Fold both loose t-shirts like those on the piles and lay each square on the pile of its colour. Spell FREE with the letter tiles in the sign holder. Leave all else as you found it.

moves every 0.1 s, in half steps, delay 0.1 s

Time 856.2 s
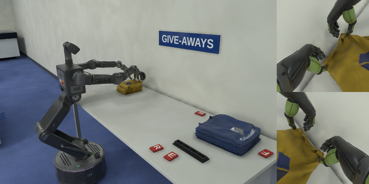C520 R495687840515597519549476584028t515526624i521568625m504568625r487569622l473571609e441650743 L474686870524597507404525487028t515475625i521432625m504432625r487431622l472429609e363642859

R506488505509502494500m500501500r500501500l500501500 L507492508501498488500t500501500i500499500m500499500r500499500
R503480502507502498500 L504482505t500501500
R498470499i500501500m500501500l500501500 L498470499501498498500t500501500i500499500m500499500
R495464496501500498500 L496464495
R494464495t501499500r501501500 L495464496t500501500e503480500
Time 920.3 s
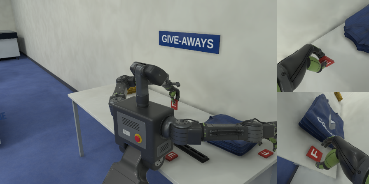C520 R674702534516598507448502586066t515506624i524587625m506588625r490540566l479540559e617641478 L554664630500600500430500428007t515463623i523441624m506441624r490457556l478459551e463627633

R497500500
R498510506
R499522512501500498500
R499530514
R501530513500500497500
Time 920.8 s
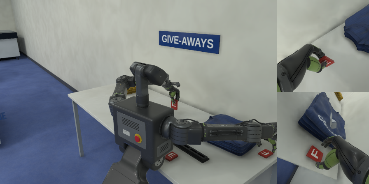C520 R675705536517598508448502586066t515506624i524587625m506588625r490540566l479540559e617643480 L554664630500600500430500428007t515463623i523441624m506441624r490457556l478459551e463627633

R498524509
R499518502501500498500
R497514500
R497510500
R496508499
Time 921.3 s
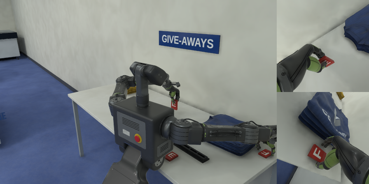C520 R675712537517598508448502586066t515506624i524587625m506588625r490540566l479540559e617648485 L554664630500600500430500428007t515463623i523441624m506441624r490457556l478459551e463627633

R496506499
hold
hold
R498504499
Ri501501500
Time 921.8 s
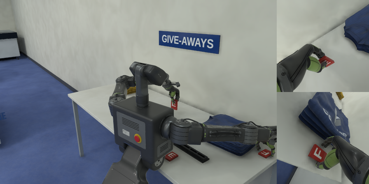C520 R675712537517598509448502586066t515506624i523587625m506588625r490540566l479540559e616649485 L554664630500600500430500428007t515463623i523441624m506441624r490457556l478459551e463627633

hold
Rt500502500i501499500
R497504500494500498500t500501500m500498500
R497502500490500500500t500501500i500499500m500499500
R497504500489500502500t500507500i500496500m500497500r500500499
R497504500490500500500t500514499i500493500m500494499r500500497l500500498
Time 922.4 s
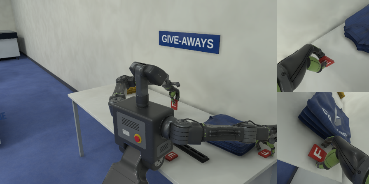C520 R675712538517598506448504586064t515508624i523586625m506587625r490540566l479540559e616649488 L553664630500600500430500428007t515463623i523441624m506441624r490457556l478459551e463627633

Rt501518499i500490500m500491499
Rt500495500i500499500m500500501r500500501l500499501
R500506493496500499500t499489501i501500501m500503501l500500502
Ri501499501m500501501l500500502
Rt500498500m500499500
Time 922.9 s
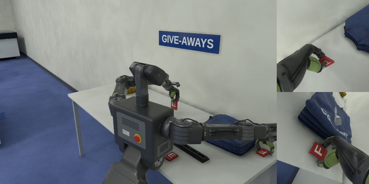C520 R675712538516599503448506585059t515511624i523585625m506584626r490540566l479539559e615649492 L553664630500600500430500428007t515463623i523441624m506441624r490457556l478459551e463627633

R498506496t500503500i501495500m500496500
Rt501506500i500498500m500497499l501500499
Rt501514499i500494500m500494499r500500497l501500498
Rt501521497i500489499m500491498l501500497
Rt501515497r500500497
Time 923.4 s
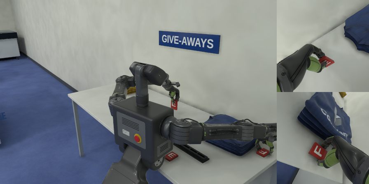C520 R675712538516599503448506585048t516518624i523583625m506580625r490540564l479539558e615649493 L553664630500600500430500428007t515463623i523441624m506441624r490457556l478459551e463627633

Rt500516497i500489499m500489498r500500497l500500497
Rt500515497i499491499r500500497
Ri499490499r500500497l500500498
Rt501519496i499488499m500486497r500501497l500501498
Rl501501498
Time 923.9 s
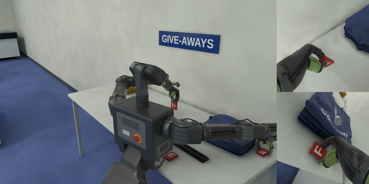C520 R675712538516599503448506585045t516519624i523580625m506579625r490540560l479540554e615649493 L553664630500600500430500428007t515463623i523441624m506441624r490457556l478459551e463627633

Rr500501498l500501498
hold
hold
Ri500489499r500501499l500501499
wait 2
R499502494t500520496r499501499
R499498494
R499494494
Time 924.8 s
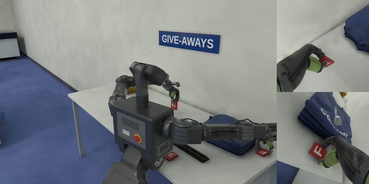C520 R675712538516599502448507585044t516519624i524579625m506578625r490542556l478542551e615649492 L553665630500600500430500428007t515463623i523441624m506441624r490457556l478459551e463627633

R498490493
R496480495
R493474492t502519495i499489498m499489497
R494460491t502521495i499489498m499489498
R493456490t502515497i499493499m500492499r500501499
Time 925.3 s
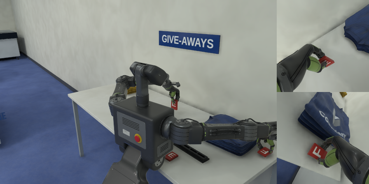C520 R675708537516599501448508585037t514522624i524574625m506574624r490542556l478542551e616646488 L554664630500600500430500428007t515463623i523441624m506441624r490457556l478459551e463627633

R493468492m500493499
hold
hold
hold
R488502493
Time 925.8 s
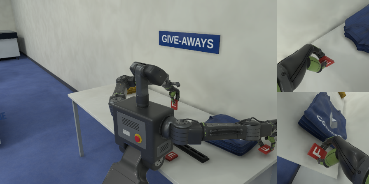C520 R675703535516599501448507585038t514521624i523574625m506574625r490543556l478542551e617642483 L554664630500600500430500428007t515463623i523441624m506441624r490457556l478459551e463627633

R477508483
R472510477
R473512480
R478512486
R483510490
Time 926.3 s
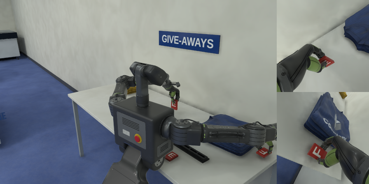C520 R670706531516599501449507585038t515521624i523574625m506574625r490543556l478542551e617642472 L554664630500600500430500428007t515463623i523441624m506441624r490457556l478459551e463627633

R486508492
R487508491
R489506495
R494504495
R496502499
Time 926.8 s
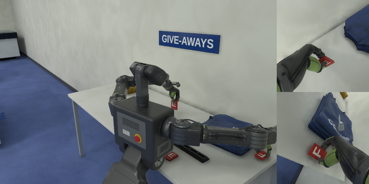C520 R667709529516599501448507585038t515521624i523574625m506574625r490543556l478542551e616643467 L554664630500600500430500428007t515463623i523441624m506441624r490457556l478459551e463627633

R496502499
hold
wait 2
Rt500508499i500497500m500496500
Rt500499500i500499500m500499500
Rt500498500i500502500m500502500
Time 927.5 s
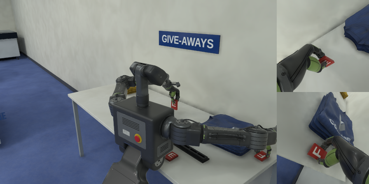C520 R667710529516599501448507585038t514521624i523574625m506574625r490543556l478542551e616643466 L554664630500600500430500428007t515463623i523441624m506441624r490457556l478459551e463627633

Rt500494500i500504500m500504500r500499501l500499501
Ri500503500m500503500r500499502l500500503
Rt501497500r500498506l500499504
Rt501496500i500504500m500504500r500499504
Rr500497504l501498505
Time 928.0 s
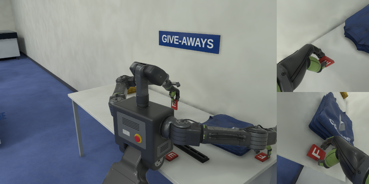C520 R667710529516599501448507585045t515517624i524577625m506576625r490542559l478541554e616643466 L554664630500600500430500428007t515463623i523441624m506441624r490457556l478459551e463627633

Rr500498503l501498503
Rt500499500r500499503l501499503
R497498500503500500500t500497500i500502500m500503500
R497498500504500501500r500501502
R496498499506500502500t500496500i500504500m500504500
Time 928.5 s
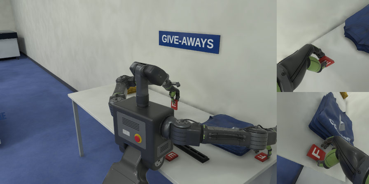C520 R667710529516599502448507585053t515513624i524581625m506581625r490539564l479539559e616643466 L554664630500600500430500428007t515463623i523441624m506441624r490457556l478459551e463627633

R497498500506500505500m500503500
R497498500506500505500t500496500i500505500m500504500
R497500500508500503500i500503500m500503500r500500501 Lt501479491i499512495
R497498500506500502500
hold
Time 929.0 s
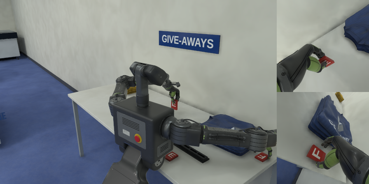C520 R666711530513599508448500586064t515508624i524587625m506586625r490540566l479539559e616645466 L554664630500600500430500428007t515463623i523442624m506441624r490457556l478459551e463627633

Rt500499500
Lt502479492i498510496m499511495
hold
R497500500
R496502499
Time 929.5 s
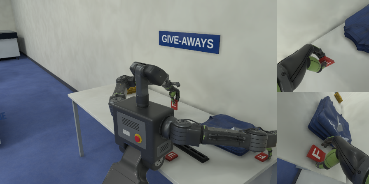C520 R666711530512599509448499586066t515506625i524587625m507587625r490540566l479539559e616645466 L554664630500600500430500428007t514463623i524442624m506441624r490457556l478459551e463627633

R496504499500498500500
R497506498
R497506500498498499500
R497506500
R498504499 Lt503479491
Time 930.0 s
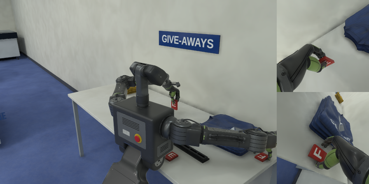C520 R666713530512599509447499585066t515506625i524587625m507587625r490540566l479539559e616646467 L554664630500600500430500428007t514463623i524442624m506441624r490457556l478459551e463627633

hold
hold
hold
Rt500509500i500495500m500496500r500501499
R497502498t501517499i500491500m500492499r500500497l500500498
Rt501524498i499488500m500489499l501500497
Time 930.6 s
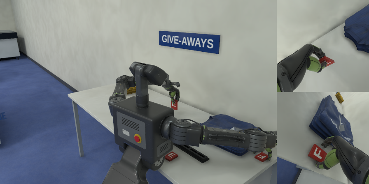C520 R666713530512599509447499585065t515506624i524587625m506586625r490540566l479539559e616646467 L554664630500600500430500428007t515463623i524442624m506441624r490457556l478459551e463627633

R498502499t501517498r500500497
Rt500507499i500492499m500493499r500500497l501501497
Rt499497500i500497500m500497500r500500497
Rt499495500i501499500m500498500r500501497
Rt500499500m500499500r500501500
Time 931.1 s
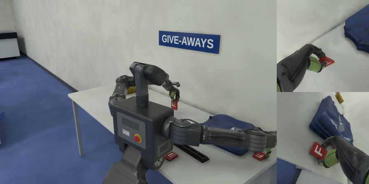C520 R666713530512599509447499585047t515518624i523580625m507580625r490540561l479540555e616646467 L554664630500600500430500428007t515463623i524442624m506441624r490457556l478459551e463627633

R498500496t501503500i500501500m500501500r500500502l500499501
Rt501502500i499503500m500503500 Lt504479491i498511496
Rt501500500i500504500m500504500
Ri500503500
Rm500499500
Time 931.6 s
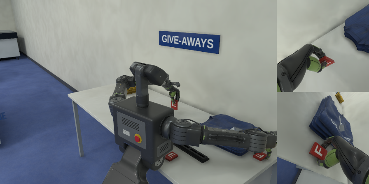C520 R666713530512599509447499585050t515517624i523582625m507582625r490540562l479539555e616646467 L554664630500600500430500428007t515463623i525442624m506441624r490457556l478459551e463627633

Ri500502500
Rt501499500m500499500
Rt500497500i501497500m500498500r500501503l500501503
Rt500496500
Rt500500501i501495500m500495500r500500503l500500503
Rt500501500i500499500m499500500
Rt501510499i499496500m500497499r499500500
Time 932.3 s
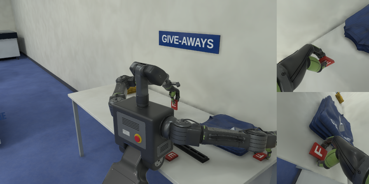C520 R666713530512599509447499585051t515514624i524581625m507580625r490541565l479540558e616646467 L554664630500600500430500428007t515463623i525442624m506441624r490457556l478459551e463627633

Rt501518497i499492499m500493498r500500497l500500497
Rt501522496i499489499m500490498r500500497l501500497
Rt501518497r500500497
R498500499t501519496i499489499m500488498r500500497l501501498
Rt501520496l500500498
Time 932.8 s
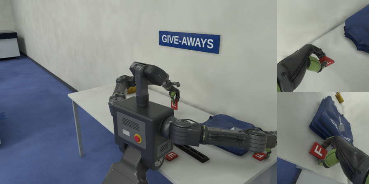C520 R666713530512599509447499585045t515519624i523579625m506579625r490540562l479540556e616646467 L554664630500600500430500428007t515463623i525442624m506441624r490457556l478459551e463627633

Rr500500497l500500498
Rl500500498
Rr500501497l500501498
hold
hold
Rr499501499l500501499
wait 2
R498496499i500489499r500501499
R500490497 Li497512495
R498486499
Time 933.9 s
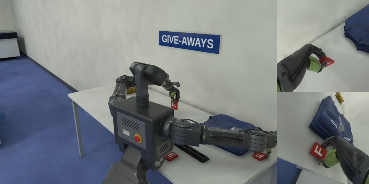C520 R666713530512599509447499585045t515519624i524579625m507579625r490542557l478541552e616646467 L554664630500600500430500428007t515463623i525442624m506441624r490457556l478459551e463627633

R496482499
R495478496
R494472495e500482493
R493470492
R493470492
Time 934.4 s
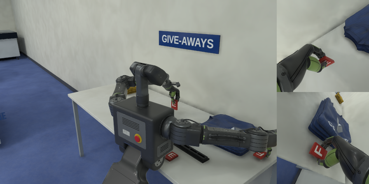C520 R666708529512599509447499585045t515519624i524578625m507578625r490542556l478541551e616644465 L554664630500600500430500428007t515463623i524442624m506441624r490457556l478459551e463627633

R492470494
R494470495
R495480496
hold
hold
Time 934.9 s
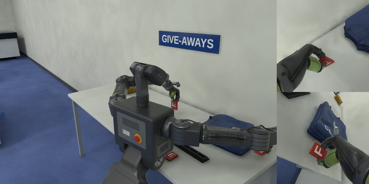C520 R665702527513599508447499585045t515519624i524578625m507578625r490542556l478541551e615641462 L554664630500600500430500428007t515463623i524442624m506441624r490457556l478459551e463627633

hold
R495482496500502500500
R490466493
R490452490500504500500
R487448491499504502500
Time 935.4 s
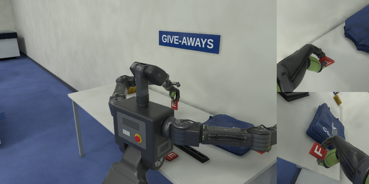C520 R664698527513599508448499586045t515519624i524578625m507578625r490542556l478541551e615640460 L554665630500600500430500428007t515463623i524442624m506441624r490457556l478459551e463627633

R487446491499504502500
R489446492499506502500
R486446495499514504500
R484446501499522504500e489480475
R481444509501526506500e489478477
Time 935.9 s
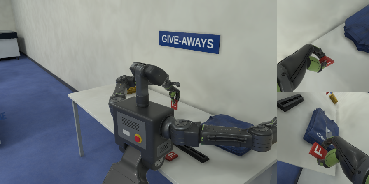C520 R661684525511599506456499590045t515519624i524578625m507578625r490542556l478541551e613635454 L554664630500600500430500428007t515463623i524442624m506441624r490457556l478459551e463627633

R479442512500528507500
R477446515500528507500
R476448519501528506500t502521495m499489497l500500499
R475456521502528507500
R472462524502526507500
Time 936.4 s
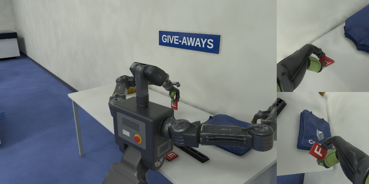C520 R656670529507600504481497598045t515519624i524578625m507578625r490543556l478542551e611631449 L554664630500600500430500428007t515463623i524442624m506441624r490457556l478459551e463628633

R470470527502526507500
R465478531502524507500
R460480538505524506500
R457482545505524506500e499486502
R454482553505524506500 Lt504478491i497513495m499510496
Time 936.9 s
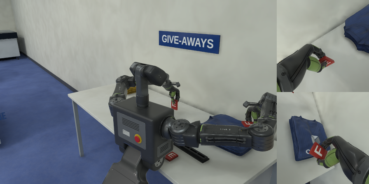C520 R647664538502600506505494600045t515519624i524578625m506578625r490543556l478541551e610629447 L554664630500600500430500428007t515463623i524442624m506441624r490457556l478459551e463628633

R450482558505524506500
R450486555504524508500
R451486553504524508500
R456488550505524506500
R460490545505524506500
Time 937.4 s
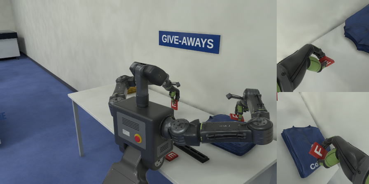C520 R635661553498599510528491596045t515519624i524578625m506578625r490543556l478541551e611625451 L554665630500600500430500428007t516463623i524442624m505441624r490457556l478459551e463627633

R467492535505524506500e502478521
R474492525505522506500
R485492514504514505500
hold
R497498500
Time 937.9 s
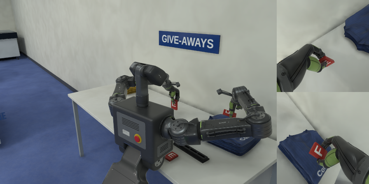C520 R629659560495599514545490589045t515519624i524578625m506578625r490543556l478541551e612621455 L554664630500600500430500428007t516463623i524442624m505441624r490457556l478459551e463628633

hold
hold
B493498496
B482494490
B469490484
B458487478
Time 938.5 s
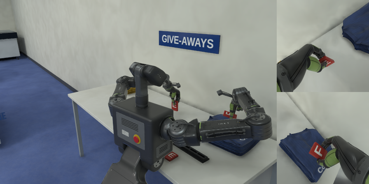C520 R628660554495599513546490588045t515519624i524578625m506578625r490543556l478541551e609621451 L554665625500600499429499430007t516463623i524442624m505441624r490457556l478459551e463627631

B449485473
B443483469
B440482468
R500500503 B440482468
B443483470
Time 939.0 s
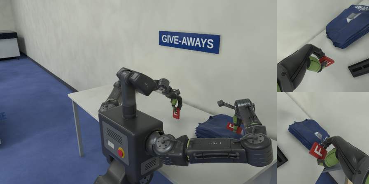C520 R616659511497599515556489582045t515519624i524578625m506578625r490543556l478541551e589621414 L551664590500600500422500438007t516463623i524442624m505441624r490457556l478459551e462627608

Lt503478490 B449484473
B457487477
B468490482
B480494489
hold
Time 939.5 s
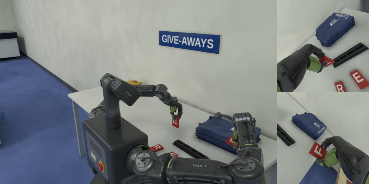C520 R604659478499599515563489577045t515519624i524578625m506578625r490543556l478541551e567621382 L545664562500600500417500445007t515463623i524442624m505441624r490457556l478459551e458628587

hold
hold
hold
hold
hold
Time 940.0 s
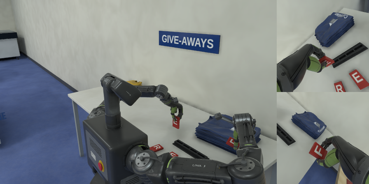C520 R605660479498599515563490577045t515519624i524578625m506578625r490543556l478541551e565621380 L546665563499600500416499445007t515463623i524442624m505441624r490457556l478459551e458628585

hold
hold
hold
Lt502478491i497514494
L500498497
